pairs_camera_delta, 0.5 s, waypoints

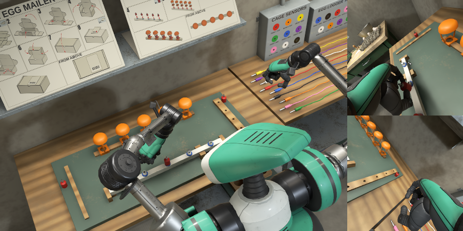R 404 -119 1644, 7 70 71, -79 -39 46, 10, tips 17 30 106, 18 65 108, 6 44 74, -10 40 66, -21 39 60. L -90 165 1528, 8 70 71, 85 -42 32, 8, tips 18 -30 106, 18 -63 108, 7 -45 62, -10 -43 56, -22 -42 51. Base. Camera 1306, -9 -70 -71

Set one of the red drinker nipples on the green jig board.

R: position x=+0 y=+0 z=+0 grip=+1 thumb thumb_x=+0 thumb_y=+0 thumb_z=+0 index index_x=+1 index_y=-1 index_z=+0 middle middle_x=+0 middle_y=+0 middle_z=+0 ring ring_x=+0 ring_y=+0 ring_z=-1 little little_x=+0 little_y=+0 little_z=+0 | L: position x=+7 y=-39 z=+56 rotation rx=+4.0 ry=+36.3 rz=+37.6 grip=-8 thumb thumb_x=+0 thumb_y=-8 thumb_z=-4 index index_x=+2 index_y=+10 index_z=-5 middle middle_x=+0 middle_y=+0 middle_z=+0 ring ring_x=+0 ring_y=+1 ring_z=+0 little little_x=+0 little_y=+0 little_z=+0 | base forward=+0 left=+0 turn_left=+0.0
